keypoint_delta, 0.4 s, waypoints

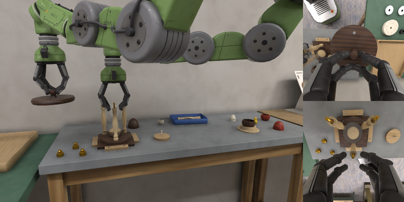R -141 165 736, -1 100 0, 97 1 23, 32, tips 19 -24 146, 18 24 146, -18 23 146, -18 -23 146. L -341 95 688, 0 100 0, -97 0 -23, 15, tips 19 16 146, 18 -15 146, -18 -7 143, -18 4 143. Base. Camera 334, 0 20 98, 100 1 0

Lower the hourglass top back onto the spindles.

R506453510497501502506501501t500499500i500500500m500500500r500500500 L513499513513501504485501497t500484494i502523489m500516492r500484492 B500500500
